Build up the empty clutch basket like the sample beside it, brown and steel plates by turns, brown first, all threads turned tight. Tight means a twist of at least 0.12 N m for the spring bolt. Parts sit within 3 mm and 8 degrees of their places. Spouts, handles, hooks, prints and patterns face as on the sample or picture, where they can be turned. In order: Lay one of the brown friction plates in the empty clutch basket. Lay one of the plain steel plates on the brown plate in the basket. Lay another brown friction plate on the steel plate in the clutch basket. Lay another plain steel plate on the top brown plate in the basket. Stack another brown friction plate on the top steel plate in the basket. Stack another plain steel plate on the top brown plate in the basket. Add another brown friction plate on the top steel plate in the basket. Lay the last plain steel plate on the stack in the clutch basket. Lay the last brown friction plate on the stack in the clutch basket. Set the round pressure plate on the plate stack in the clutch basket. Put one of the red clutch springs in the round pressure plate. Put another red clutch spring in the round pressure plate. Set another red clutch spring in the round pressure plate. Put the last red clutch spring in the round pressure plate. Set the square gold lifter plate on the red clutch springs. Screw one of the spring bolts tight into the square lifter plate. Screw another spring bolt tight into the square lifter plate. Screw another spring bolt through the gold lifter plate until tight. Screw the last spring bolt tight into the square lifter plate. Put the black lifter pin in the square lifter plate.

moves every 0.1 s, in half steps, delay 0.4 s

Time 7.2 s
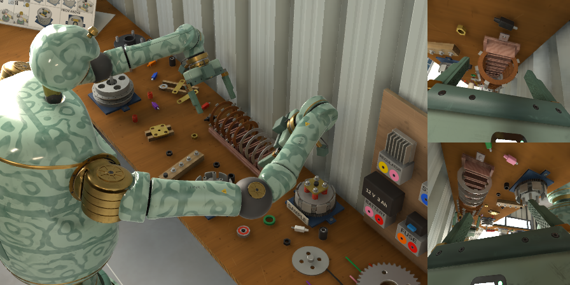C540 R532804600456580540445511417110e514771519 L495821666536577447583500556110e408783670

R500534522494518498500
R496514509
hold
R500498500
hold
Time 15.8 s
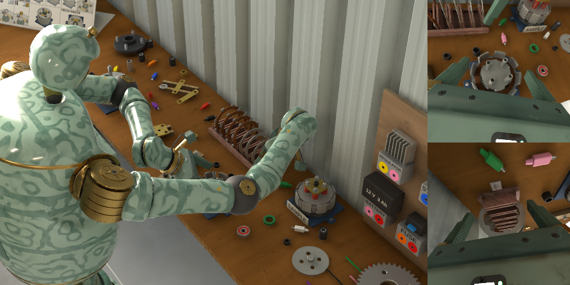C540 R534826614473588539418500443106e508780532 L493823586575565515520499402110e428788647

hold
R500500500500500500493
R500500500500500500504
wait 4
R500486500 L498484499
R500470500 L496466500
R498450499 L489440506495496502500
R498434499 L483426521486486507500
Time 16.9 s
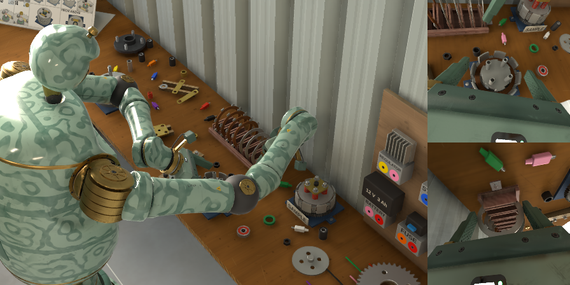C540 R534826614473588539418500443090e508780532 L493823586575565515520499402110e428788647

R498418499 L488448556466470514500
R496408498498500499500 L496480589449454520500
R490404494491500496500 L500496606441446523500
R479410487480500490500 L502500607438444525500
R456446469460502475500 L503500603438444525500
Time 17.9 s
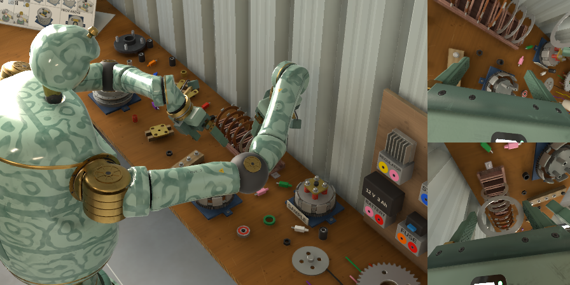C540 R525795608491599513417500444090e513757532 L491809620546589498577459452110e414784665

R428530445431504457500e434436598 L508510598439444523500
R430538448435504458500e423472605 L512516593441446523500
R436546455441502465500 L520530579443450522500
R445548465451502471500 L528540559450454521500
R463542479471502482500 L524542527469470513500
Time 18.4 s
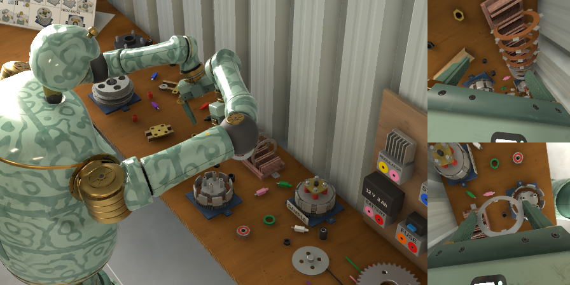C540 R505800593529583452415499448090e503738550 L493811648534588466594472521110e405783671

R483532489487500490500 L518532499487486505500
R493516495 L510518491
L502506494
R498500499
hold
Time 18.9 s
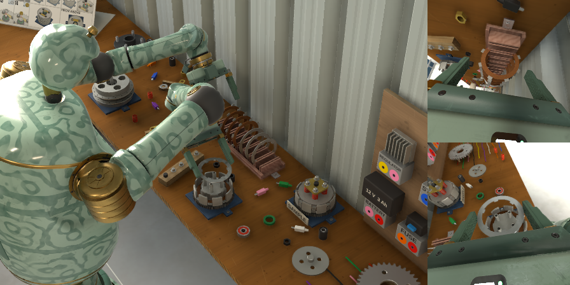C540 R494811586543552426413500450090e488744568 L498819661536576446583500556110e410783668

L501500498
R499508502498502499500 L504506495
R497520501496504498500 L506512491
R497528501496504498500 L507520488
R497530501497504497500 L510524485
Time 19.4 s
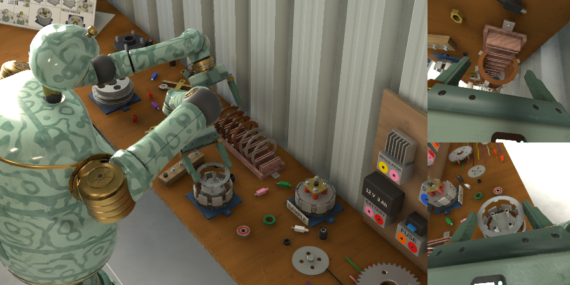C540 R493812585543551426414500450090e488744569 L499821660536577447582500557110e411784667

R497526501 L510520485
R497518501 L507514488
R498510499 L502508494
hold
hold
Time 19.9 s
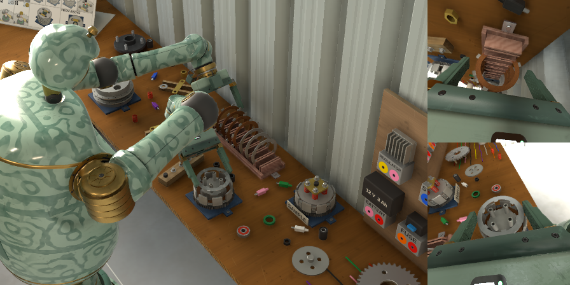C540 R493819586541548423412500453090e485751571 L501826657536577447583500556110e413786665

R501498498500500500520 L498498499500500500477
hold
R500500500
hold
L500498500500500500494
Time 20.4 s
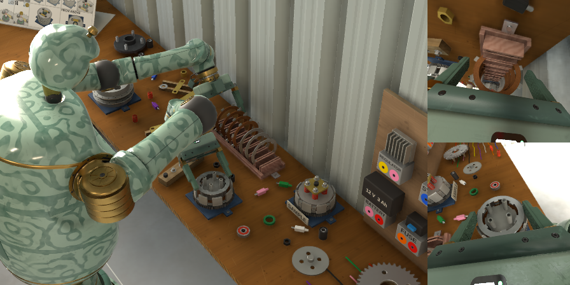C540 R493821586542549423412501453104e485752571 L502827656536577447582500557093e413786664

hold
hold
hold
R498486499 L499484497
R499470502 L499468497
R498446510502500501500 L498448499
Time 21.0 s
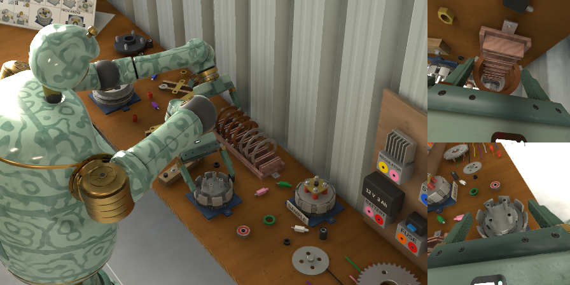C540 R493821586542548423412501453110e485752571 L502827656536577447582500557093e413786664

R499434519509500506500 L498430499
R524454527531500519500 L499414497501502498500
R553482528554498533500 L499406493505504498500
R572500529564498539500 L498406480512512496500
R573504532568498541500e594536381 L494416463523522492500
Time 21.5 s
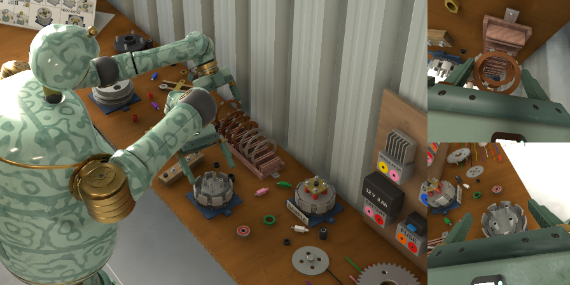C540 R493811588541551425412500453110e485744571 L502817656536577447582500557093e413782667

R571504533570498541500 L487450443539536484500
R571504533570496541500 L483484424552548478500
R568506534568496541500 L485502416557552478500
R568508534568498541500 L485506414558552478500
R569512537570498541500 L487508415559554477500
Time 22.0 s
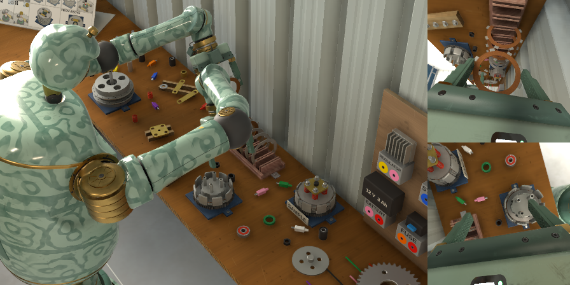C540 R510809597516593468414497449110e509747543 L501796649534583456590484541093e413773670

R567518538568498539500 L489510416559554477500
R549534544560498533500 L489514416559552477500
R531546547548500526500 L489516416559552477500
R511544537528500516500 L489520416557552478500
R497532523512500507500 L490524414557552478500
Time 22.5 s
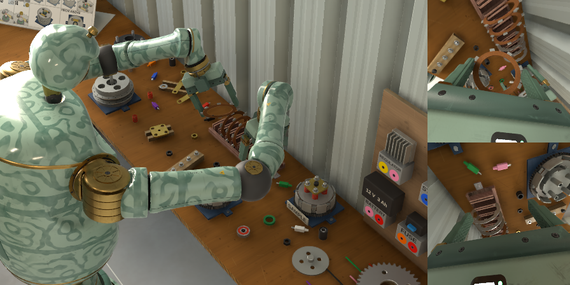C540 R530812608475591534417498444110e514766523 L497798623542590491585458470093e418775666

R494518510 L488530413559552477500
L491536412557552476500
L493540417552548478500
R497500501 L493544428546542482500
L494540452531528487500
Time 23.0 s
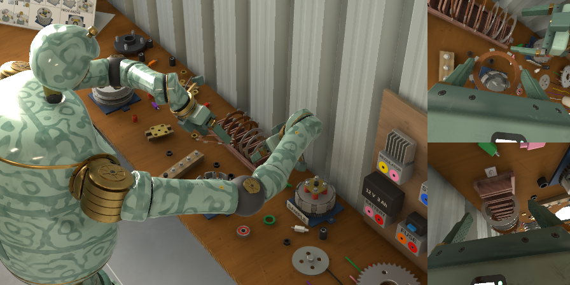C540 R532820615466580550417500444110e511776527 L494804602560579511552472419093e426780656

L495530476516514493500
L497516492505506498500
hold
hold
L500498500
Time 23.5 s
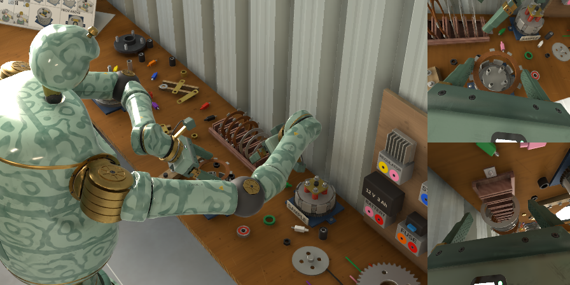C540 R532820615466580550417500444110e511776527 L493814586575565515520500402093e430785647

L500500500
R497504503 L500508500
R493512508502500501500 L500520500
R490520513 L500526500
R488522514502502501500 L498528499497500501500
R488520513502502501500 L498524499
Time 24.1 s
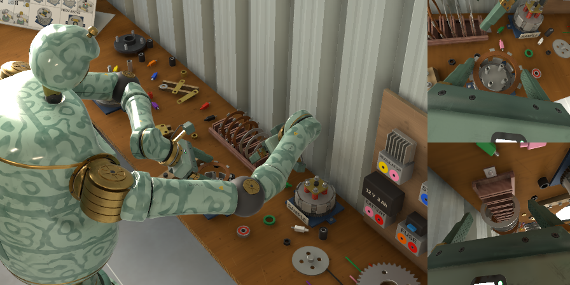C540 R532821615466580550417500444110e511776527 L493816586575564515519500402093e430785647

R493514508 L498518499
R496506505502500501500 L499510502
R497502501
hold
hold
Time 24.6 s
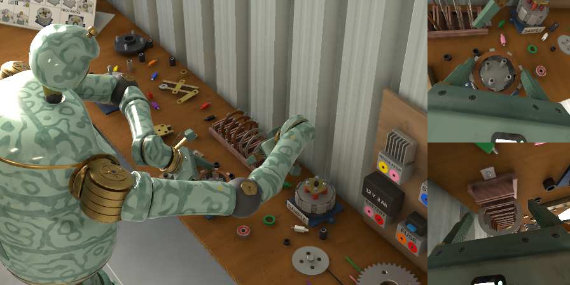C540 R529826619466579551417500444110e509779529 L493823586575565514520499402093e428788647

R500498500500500500474 L498498499500500500518
hold
hold
hold
hold
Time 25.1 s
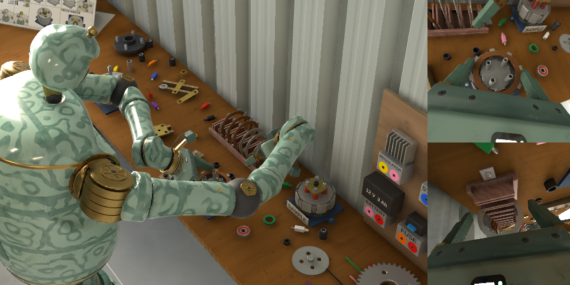C540 R529826619465578552417500444090e509780529 L493823586575565514519499402110e428788647

R498498499500500500493
R498498499500500500504
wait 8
R498482499 L499484497
R498466499 L498466499500498500500
R501446498 L489440506495494502500
R502428496 L482426518487488505500
R503412488496500498500 L490448552469470513500
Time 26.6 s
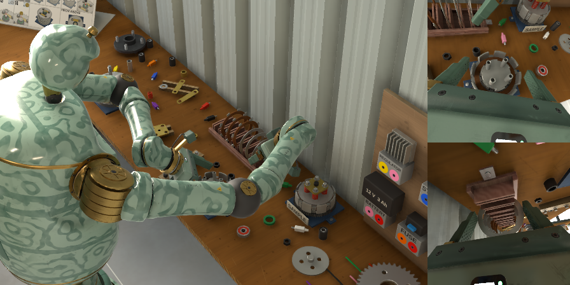C540 R529825619465578552417500444090e509779529 L493822586575565514520499402110e428787647

R499410476490500494500 L501480582449454520500
R484436450466502482500 L508498598438446525500
R466470426442502468500 L508500598438444525500
R453492414430502461500 L506498597440444525500
R446502415424504458500 L508498596440446525500
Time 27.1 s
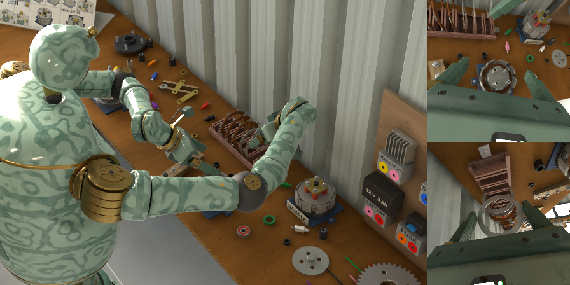C540 R529804615469583547416500445090e513769525 L491809599563577512546476415110e425785653

R438506423422504458500 L509500594438446525500e463500532
R432508433422504458500 L510502593438444525500
R424514448422506458500 L510504593441444523500
R416516462424506458500 L512504591441446523500
R415524474432504461500 L513510590439446523500
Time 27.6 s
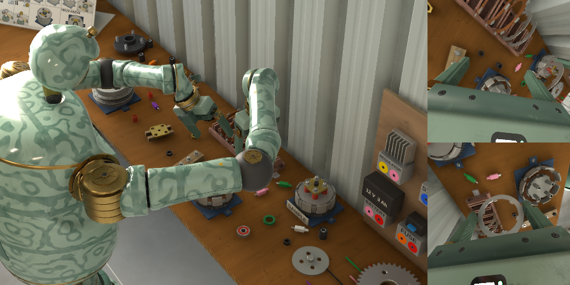C540 R515803594506599485413498450090e515749527 L494809626540591488586458472110e414784665

R422532484441502465500 L518514587441446523500
R447532492460502477500e428512587 L525530571443450522500
R474528496480502490500 L532542550450454521500
R491518496 L526542521469470513500
L519532497488488504500
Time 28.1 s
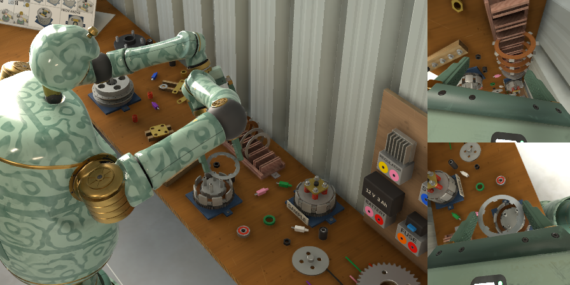C540 R496809586533568434411499455090e497741559 L498812648534585459592479533110e409783669

L508518490
L502506496502500501500
L498500499502500501500
hold
hold
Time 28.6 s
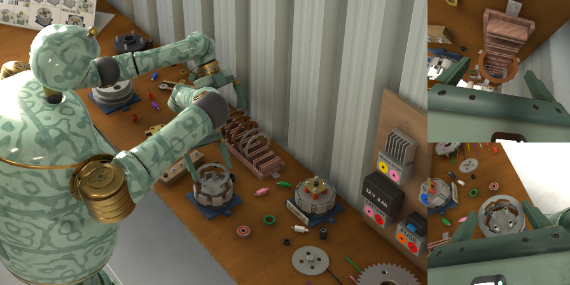C540 R493813585535560428410500456090e492744565 L503821654536576446583500556110e414784665

R498510499501500498500 L502504494
R498520499502498496500 L506512490
R500528500 L510520487
R501528498503500499500 L512524486
R501524498503500499500 L510522487
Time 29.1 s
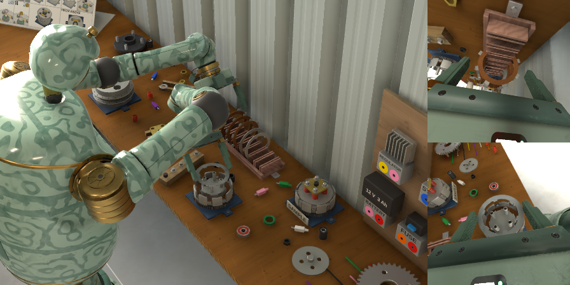C540 R493813586535560428410500456090e492744565 L503821654536577447583500556110e414784665

R498518499 L507514488
R498510499 L503506493
hold
hold
R500498500500500500520 L500498500500500500477
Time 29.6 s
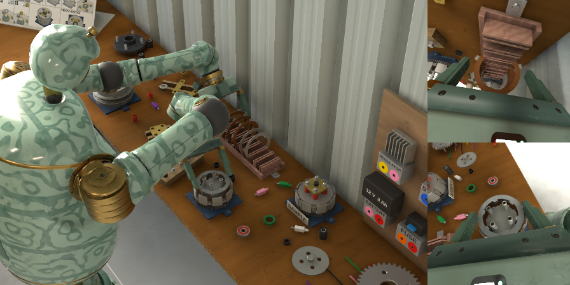C540 R493821586537561429411502455090e492750565 L506827650536577447583500556110e416786662

hold
hold
hold
L498498499500500500494
hold
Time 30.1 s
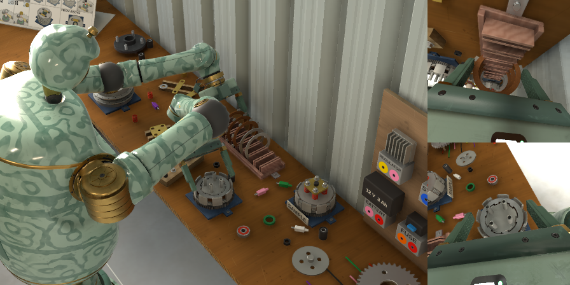C540 R493821586537561430411502455110e492750565 L506827650536577447583500556093e417786661

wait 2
R498484499 L500486500
R499466502 L500468500
R501442513506500502500 L498446499
R507428526516500509500 L497432497
R532452537540496525500 L497416497
R560488544562494538500 L499406493505504498500
R574506547573496545500 L497406481513512495500
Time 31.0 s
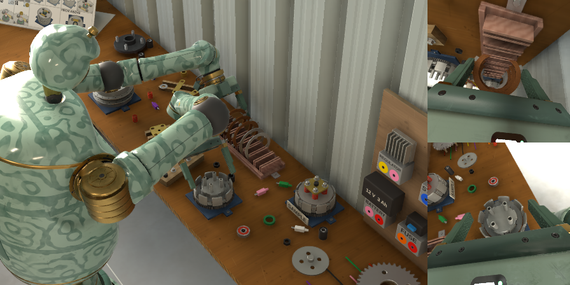C540 R493814587536562431411502455110e492744565 L506821650536577447583500556093e416784663

R575506550574496545500 L492414467523522492500
R574506552577496544500 L484448448538536485500
R575508554577496544500 L480484432552548478500
R576514552577494544500 L480504423557552476500
R571520555575496544500 L480506423558552478500
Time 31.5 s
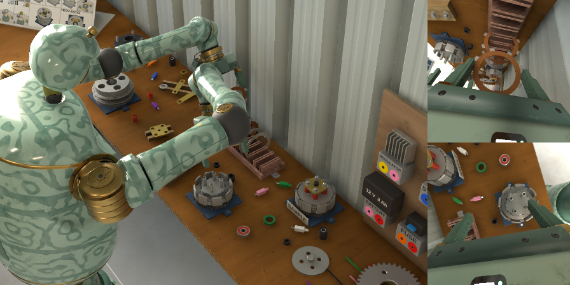C540 R506808598515594469413498451110e510747541 L506800647536579450586494551093e417774667

R556534559567498538500 L482508423558552478500
R538548561557498530500 L482510423559554477500
R513548547536498519500 L483514426559552477500
R497536529514500508500 L483516424557552478500
R495518513 L485520420557552478500
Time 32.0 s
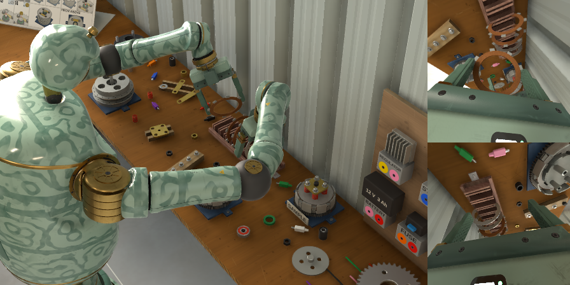C540 R525811612474590535416498445110e513769525 L501796629536591478593462498093e419774665

R497508503 L485524420559552477500e525526460
L486530419559552477500
L485536420557552476500
L485542425554550479500
L489544433547544480500
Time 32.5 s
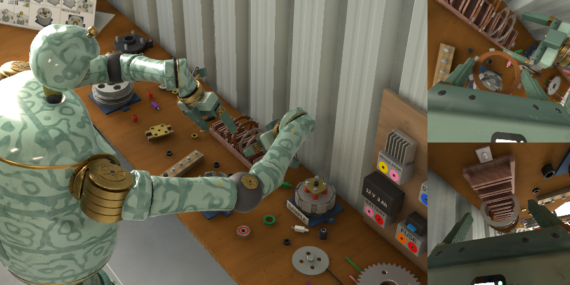C540 R528820621464577553418500443110e510776530 L496802606555583508561466429093e426779657

L493538454531528487500
L495530476516514493500
L497516492505506498500
hold
hold
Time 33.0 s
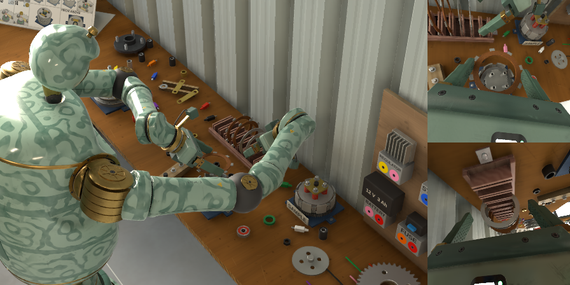C540 R528820621464577553417500444110e510776530 L493812588573566515523496403093e430785647

hold
R496504505 L500510500
R493510508 L500522500
R488518513 L500528500
R488522514499502497500 L498528499
